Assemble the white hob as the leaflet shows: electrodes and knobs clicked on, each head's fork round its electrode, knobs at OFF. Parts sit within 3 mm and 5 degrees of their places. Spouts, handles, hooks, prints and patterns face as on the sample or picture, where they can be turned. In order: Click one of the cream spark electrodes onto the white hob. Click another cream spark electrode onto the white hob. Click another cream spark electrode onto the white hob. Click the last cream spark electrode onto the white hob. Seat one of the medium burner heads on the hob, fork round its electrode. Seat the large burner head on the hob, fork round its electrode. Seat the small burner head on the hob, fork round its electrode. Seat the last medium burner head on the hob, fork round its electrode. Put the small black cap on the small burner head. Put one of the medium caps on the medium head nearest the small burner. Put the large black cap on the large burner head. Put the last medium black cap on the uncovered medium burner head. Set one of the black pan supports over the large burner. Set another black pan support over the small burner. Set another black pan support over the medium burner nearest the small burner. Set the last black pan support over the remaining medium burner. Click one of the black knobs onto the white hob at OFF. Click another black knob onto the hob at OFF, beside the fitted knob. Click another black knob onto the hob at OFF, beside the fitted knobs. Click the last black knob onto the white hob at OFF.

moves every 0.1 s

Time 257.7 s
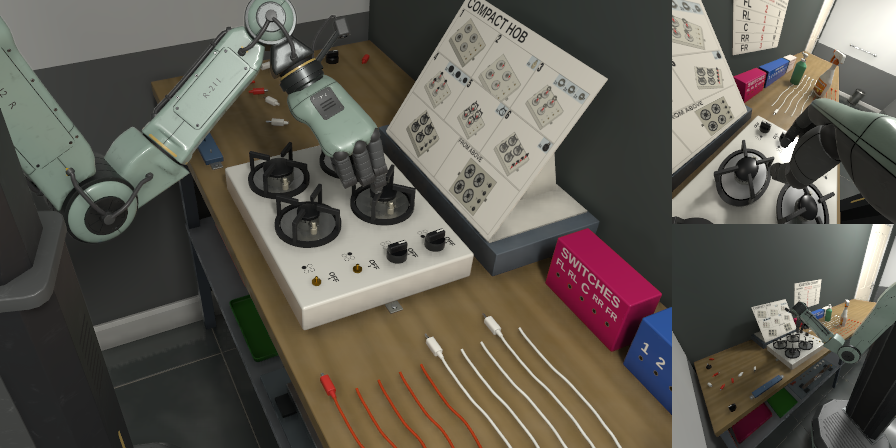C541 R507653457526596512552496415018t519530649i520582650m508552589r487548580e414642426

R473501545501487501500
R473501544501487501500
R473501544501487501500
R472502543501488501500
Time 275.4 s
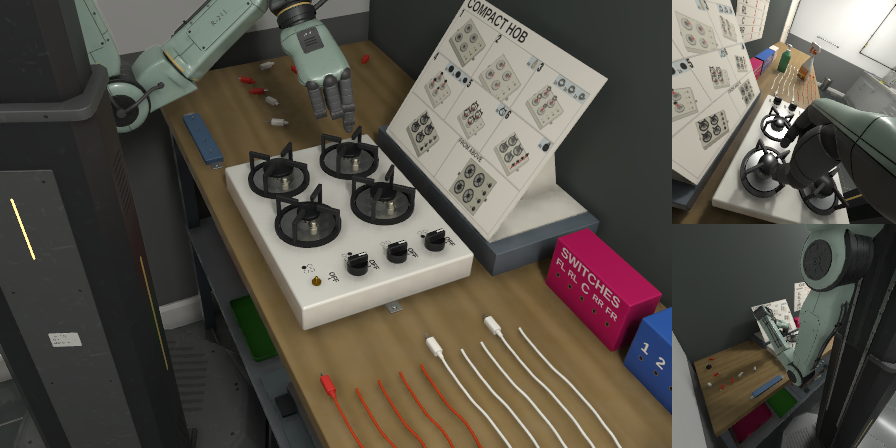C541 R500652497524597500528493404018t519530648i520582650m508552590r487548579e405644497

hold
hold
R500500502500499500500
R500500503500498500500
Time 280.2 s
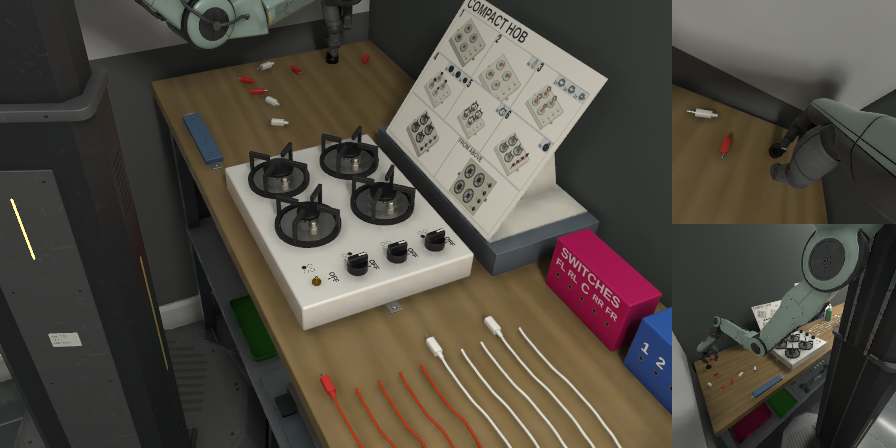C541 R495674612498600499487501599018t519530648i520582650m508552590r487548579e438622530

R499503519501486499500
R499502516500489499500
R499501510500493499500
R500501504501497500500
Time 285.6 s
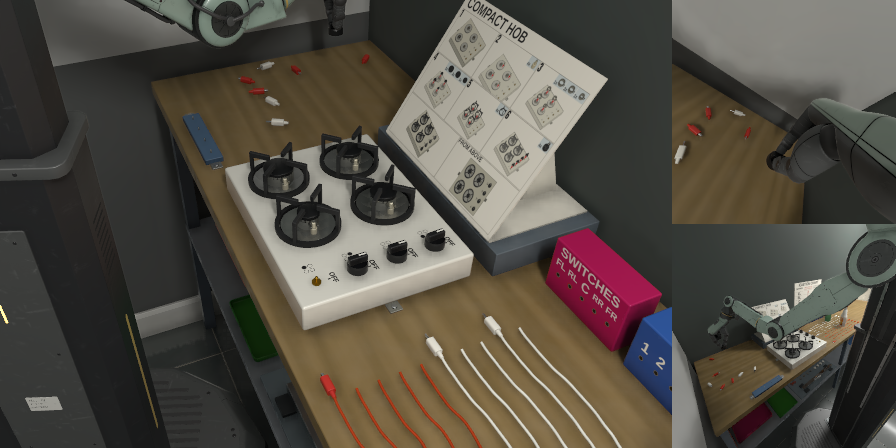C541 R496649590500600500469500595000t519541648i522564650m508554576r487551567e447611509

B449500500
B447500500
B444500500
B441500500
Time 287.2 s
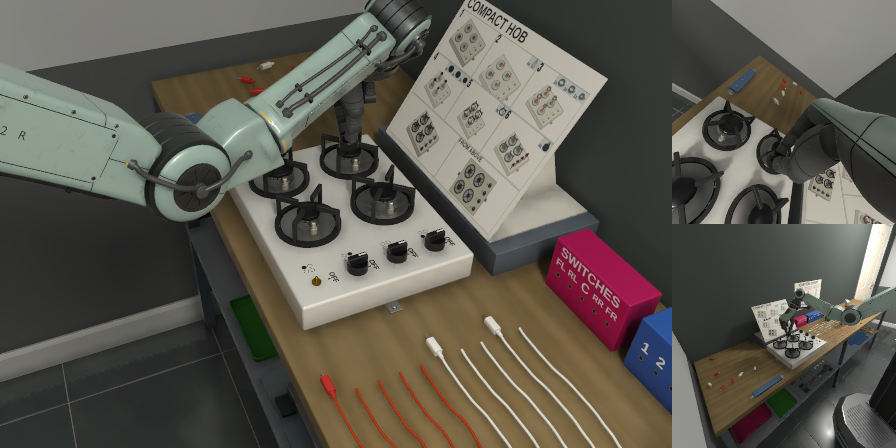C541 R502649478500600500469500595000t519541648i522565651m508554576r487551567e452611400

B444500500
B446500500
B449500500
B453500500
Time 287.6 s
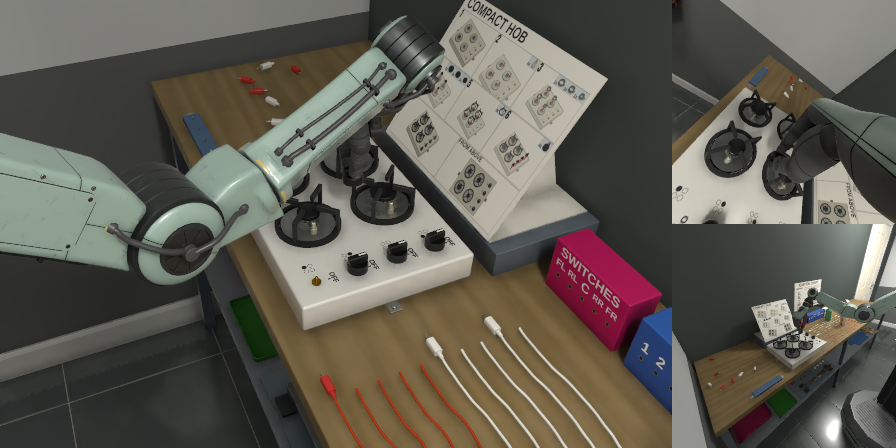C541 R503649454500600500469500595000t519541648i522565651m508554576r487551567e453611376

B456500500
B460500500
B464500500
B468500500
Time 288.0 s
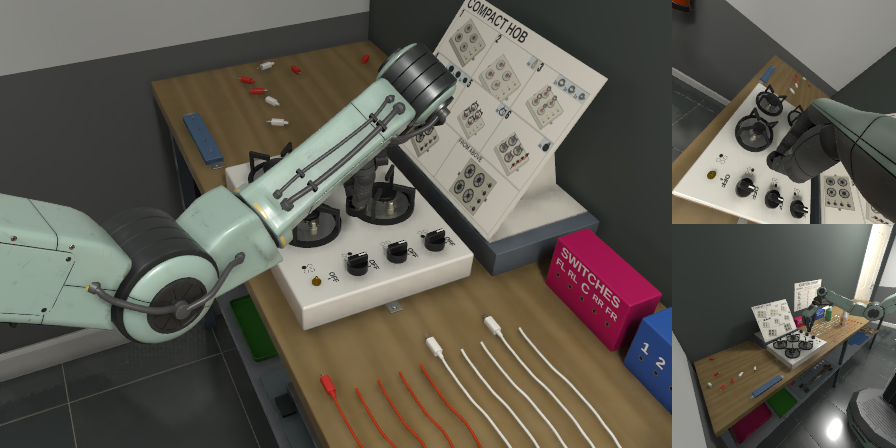C541 R504649437500600500469500595000t519541648i522565651m508554576r487551567e454611358

B472500500
B477500500
B481500500
B486500500
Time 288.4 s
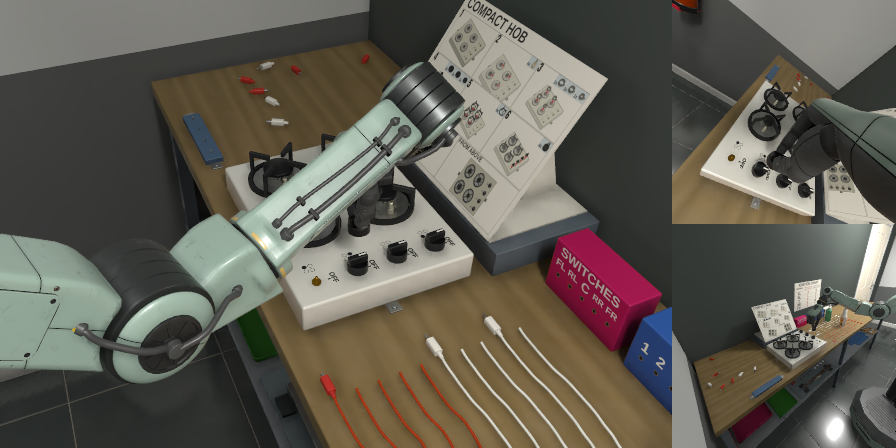C541 R504649428500600500469500595000t519541648i522565651m508554576r487551567e454611347

B491500500
B496500500
hold
hold
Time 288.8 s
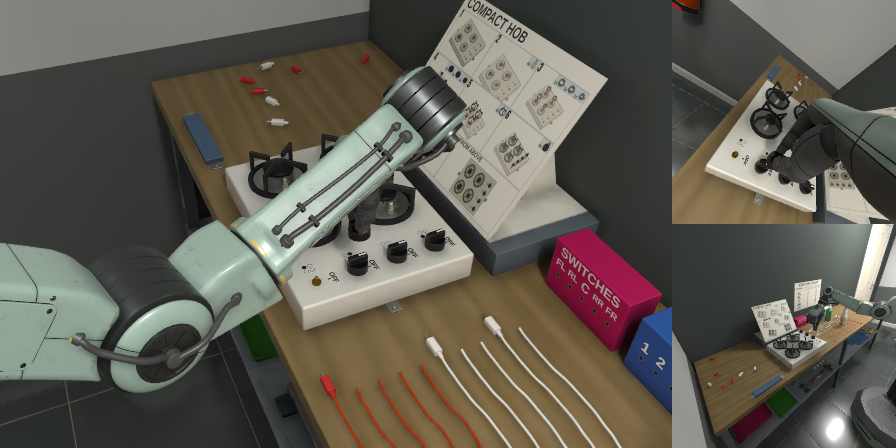C541 R504649425500600500469500595000t519541648i522565651m508554576r487551567e454611344

R499501500
R497502498
R491506496501499500500
R484511495502498501500
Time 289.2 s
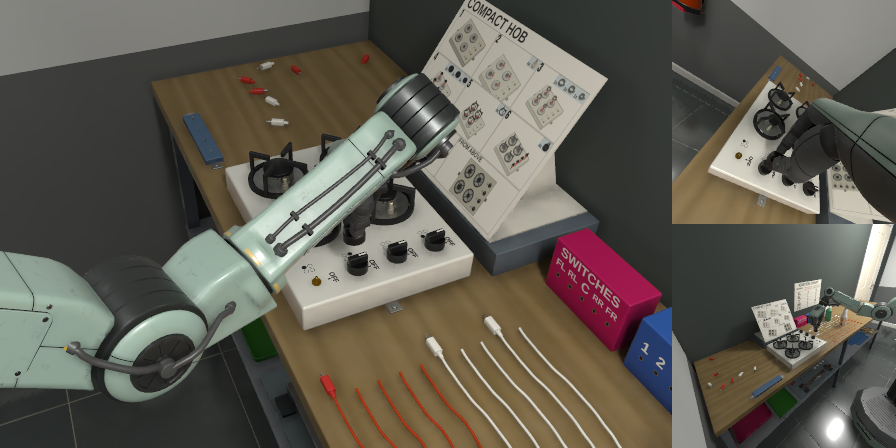C541 R502651424500600501468499595000t519541648i522565651m508554576r487551567e453613343

R478517493503498501500
R475520491503497501500
R477518491503497501500
R482513493502498501500
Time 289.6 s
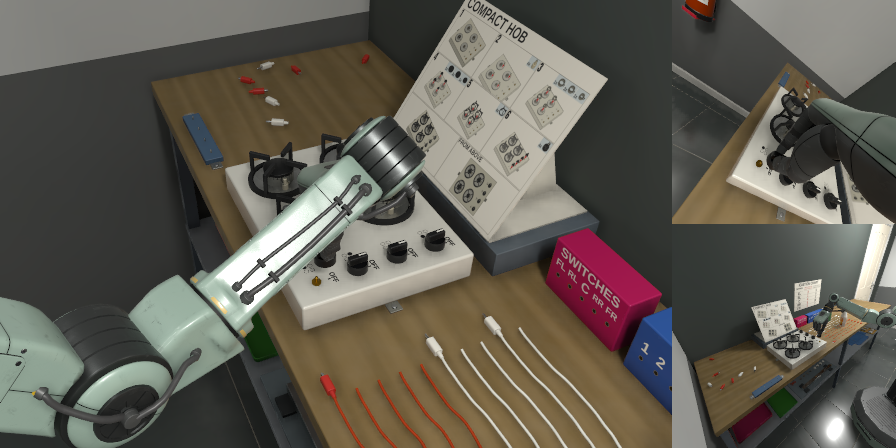C541 R491658421499600506465494593000t519541648i522565651m508554576r487551567e445622338

R489508496501499501500
R496504499
R499502500
hold
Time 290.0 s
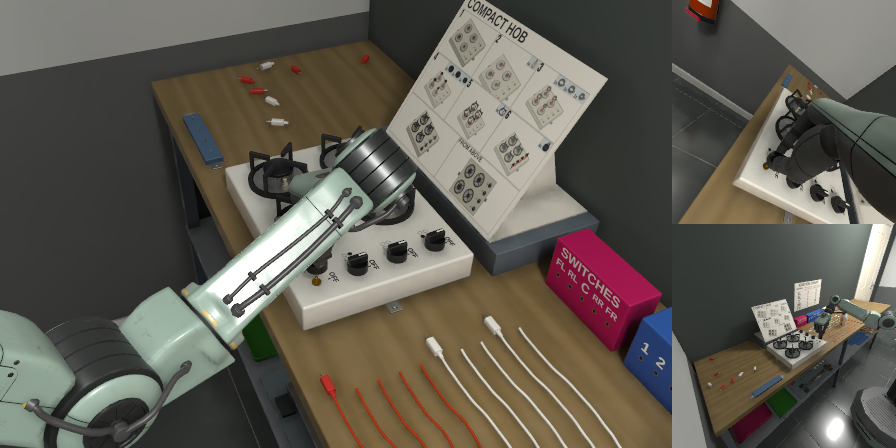C541 R489660421498600506464493593000t519541648i522565651m508554576r487551567e443625336

hold
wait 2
R500502499500502501500
R500505499500505501500
R500510499500505500500
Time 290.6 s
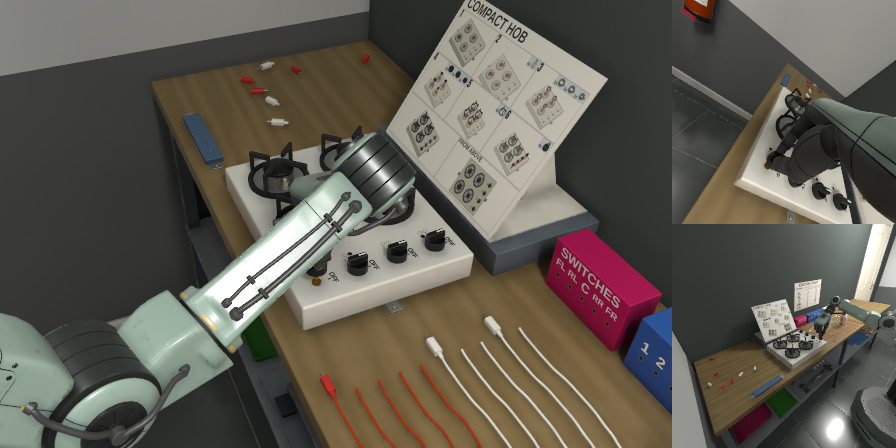C541 R489661420497600506468493594000t519541648i522565651m508554576r487551567e442625335

R499513499500503500500
R500512500500502500500
R500509500
R500506500
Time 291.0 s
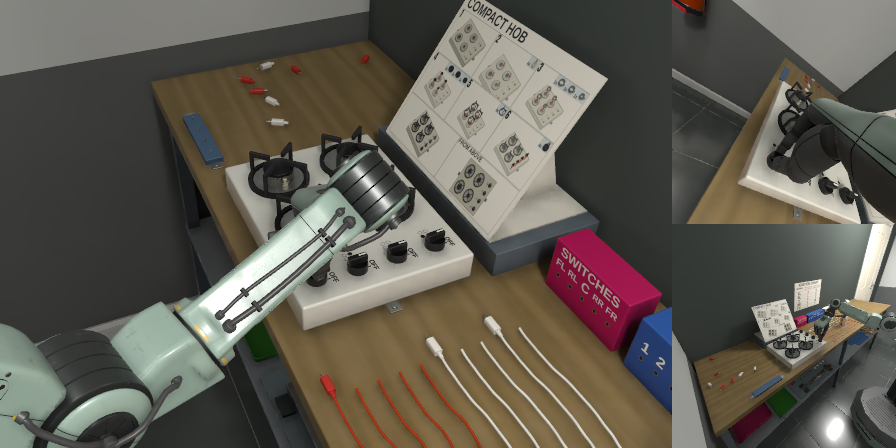C541 R489666420497600506471493595000t519541648i522565651m508554576r487551567e441627334

R500503500
hold
hold
R500500500500499500500t504514496
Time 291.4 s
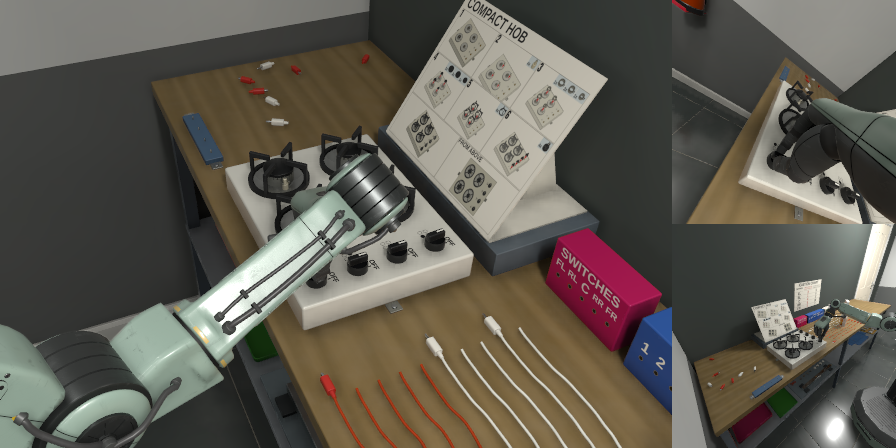C541 R489667420497600506471493595000t519541648i522565651m508554576r487551567e441627334

R500500500500497500500
R500500500500496500500
R500500499500496500500
hold
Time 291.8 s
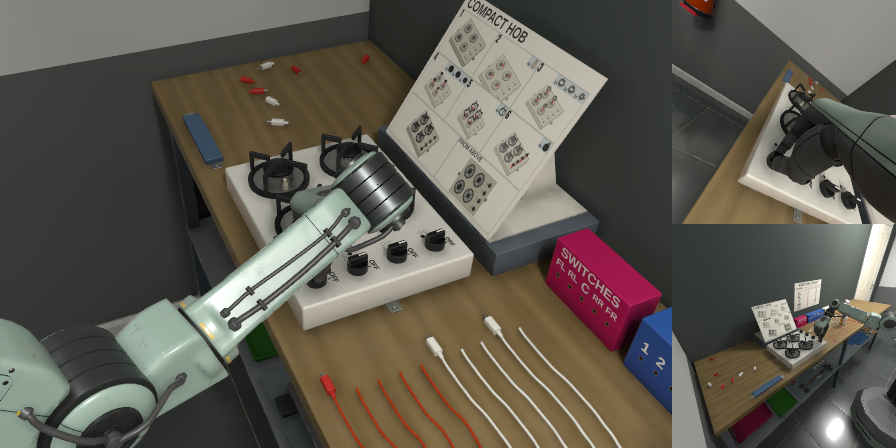C541 R489667420497600506467493594000t520541648i522565651m508554576r487551567e442626335

R500501500
hold
hold
R499503500
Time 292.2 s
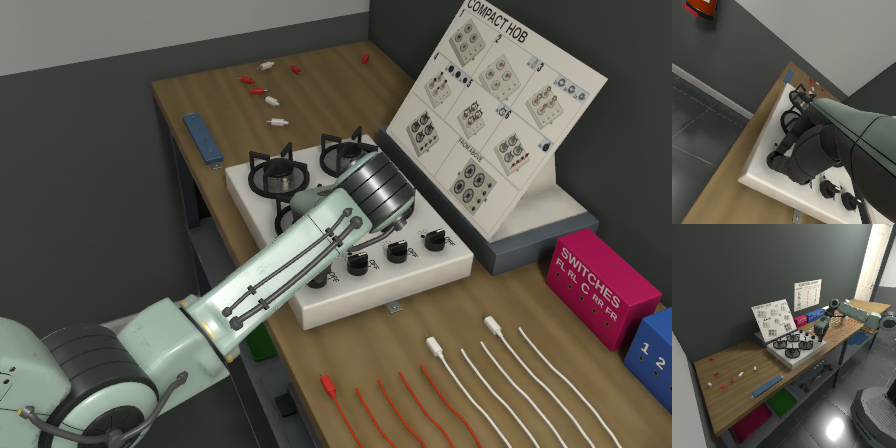C541 R489667420497600506465493594000t520541648i522565651m508554576r487551567e442626335

R499505500
R499510499
R499515499
R500519500t501514496i503484494
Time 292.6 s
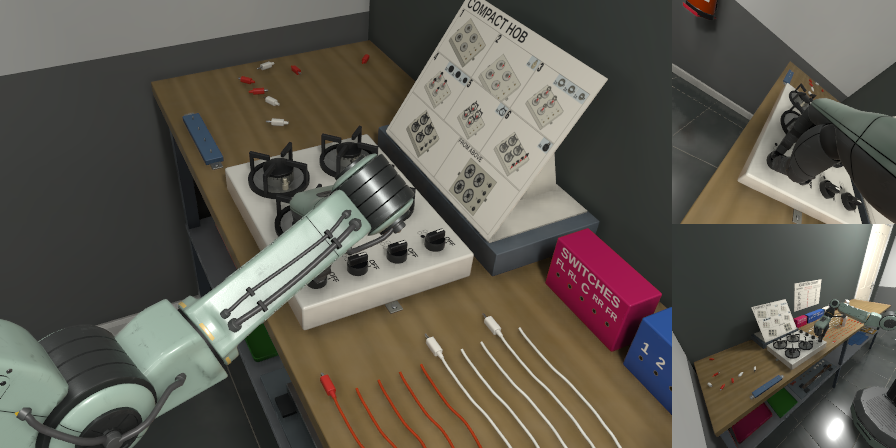C541 R489667420498600507465492594000t520541648i522565651m508554576r487551567e442626335

R500521499
R499522499
R499521499t501513496i502485494
R499515499t500507498i501490497m500499501r500500501
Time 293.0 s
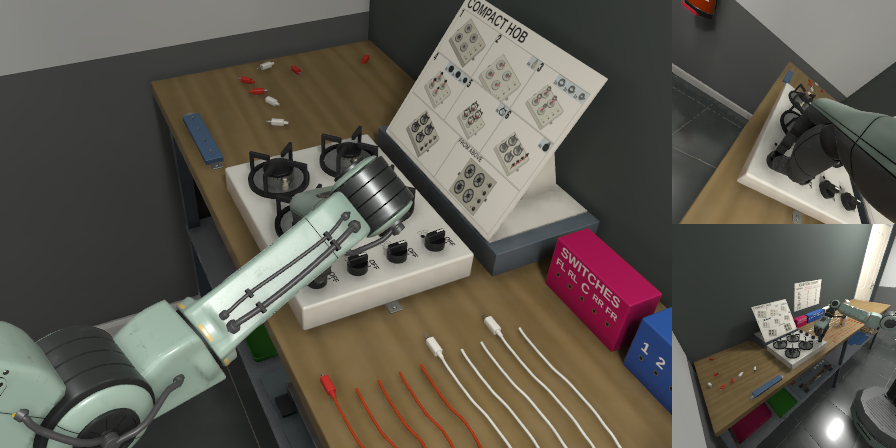C541 R489667420498600508465492594000t520541648i522565651m508554576r487551567e442626335

R500508499t500505499i501493498m500499503r500499503
R500503500m500499504r500499504
R499499500t501506499i502491497m500499504
R499497499
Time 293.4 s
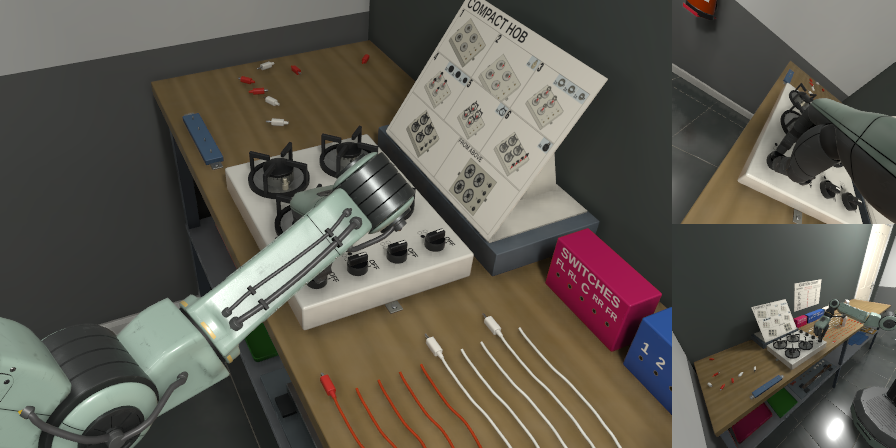C541 R489667420497600506466493594000t519541648i522566651m508553580r487550571e442626335

R500496499t502509497i502490496
Rt502510497i502488496m500500499
Rt502512497i502485495m500501498r500500499
Ri502484495r500500498
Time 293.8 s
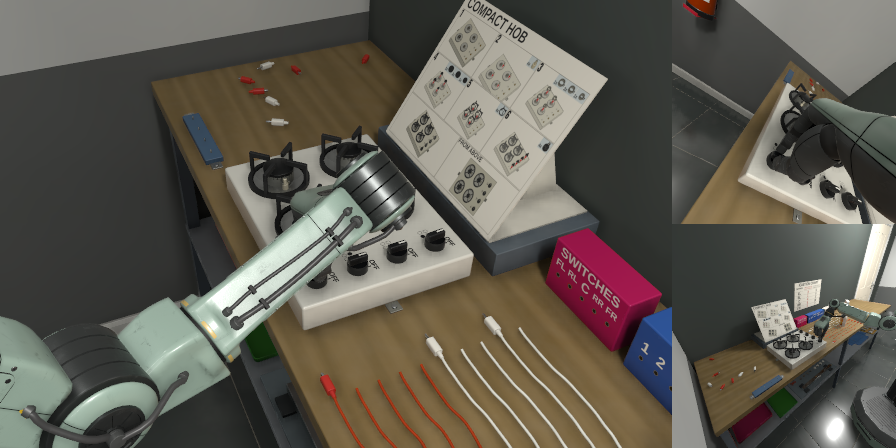C541 R489667420497600506466493594000t519542648i522566651m508553579r487550571e442626335

Rt501513496i502483494m500501498
Rt501510497i502487496m500500499
Rt501504499i501496499r500500501
Rt501500500i500501500m500500501
Rt500499500
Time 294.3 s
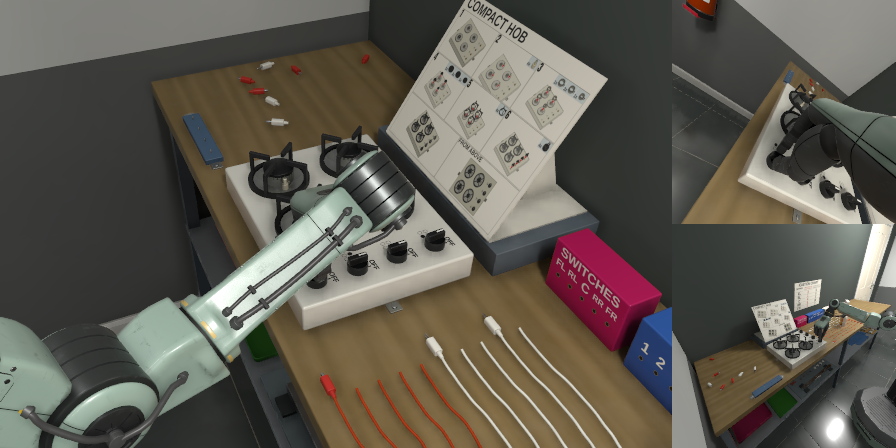C541 R489666420497600506465493594001t519541649i522568651m508554579r487550570e442626335

Ri500501500m500500501
Rt500499500
Rt500497499i500502499
Rt500494500i499509500m500499503r500499503
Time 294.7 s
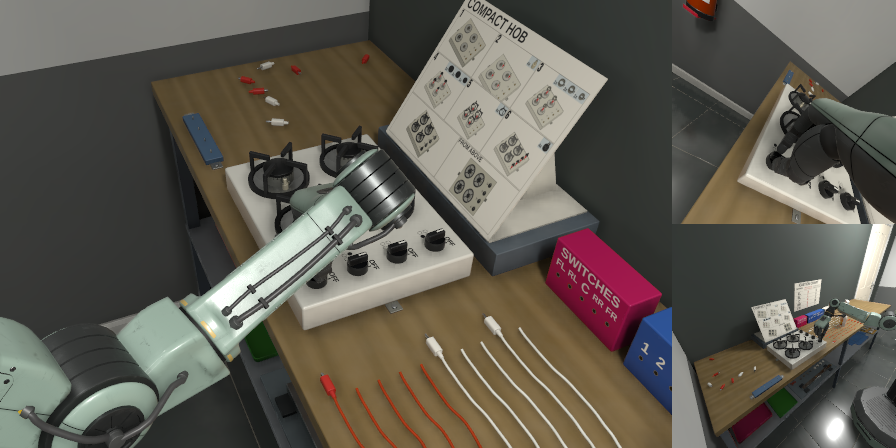C541 R489666420497600506465493594004t519539648i522569651m508554579r487550571e442626335

Rt500493500i498511500m500499506r500498506
Ri499507499m500499506r500499506
Rt501499500m500500506r500499505
Rt501501500m500499504r500500503
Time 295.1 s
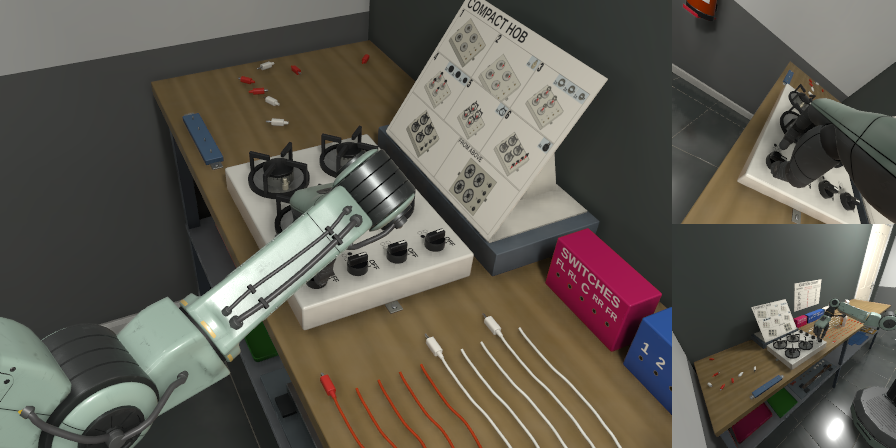C541 R489666420497600506465493594012t519533648i521577650m508552587r487549578e442626335

Rt501502500m500500503r500500502
hold
Rt500501500r500500501
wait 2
R500498500t500495500i499504500
R500496500t500492500i499508500
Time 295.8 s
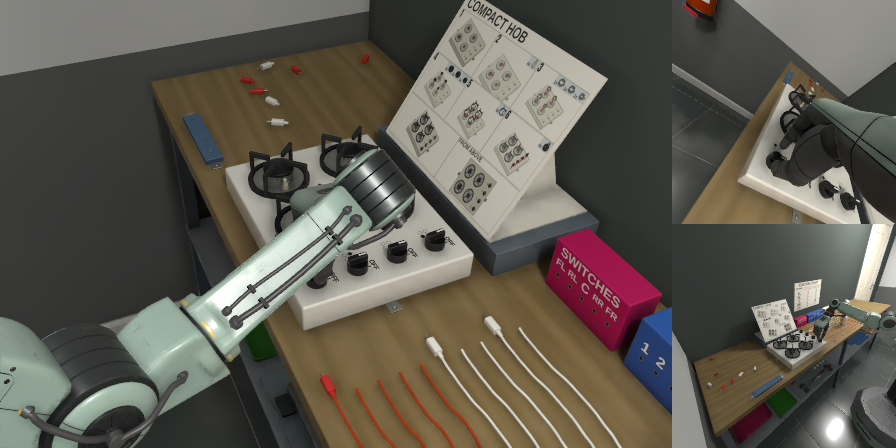C541 R489666420497600506465493594012t520534649i521578650m508552589r487549580e442626335

R501490501t500489500i499510500
R503483502t500489500i499511500
R510475506499500500500t500489500i500511500
R517470510t500489500i500511500
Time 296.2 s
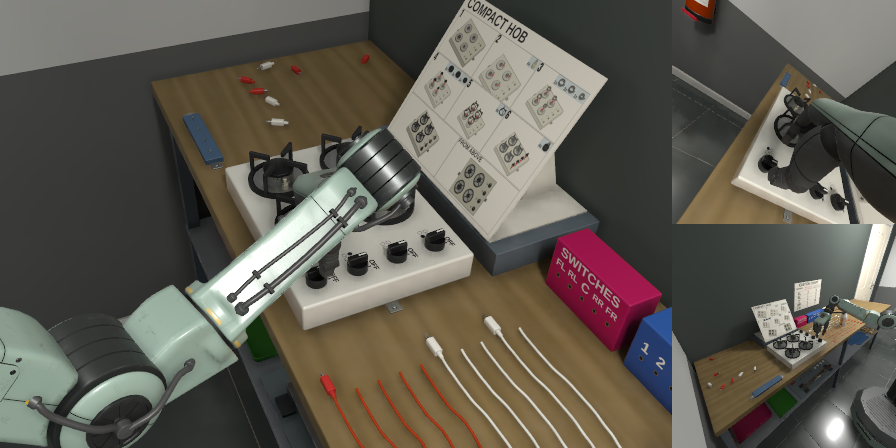C541 R491660421497600506465493594030t520522649i519590650m508552589r487549580e445623337

R525468515498500499500t500491500i500509500
R530468519498500499500
R531468520498500499500
R531469519498500499500
